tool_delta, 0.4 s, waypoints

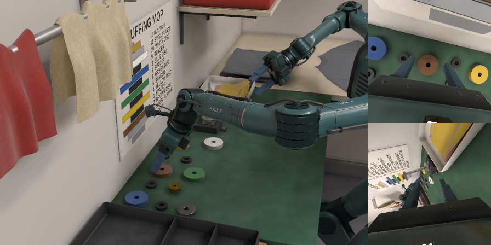R 230 587 1451, -76 46 -45, 40 89 24, 50. L -72 660 1102, -41 90 14, 31 -1 95, 74. Base. Camera 700, -1 44 90, 100 1 0

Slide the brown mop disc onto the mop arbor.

R500500500 L490500519 B500500500
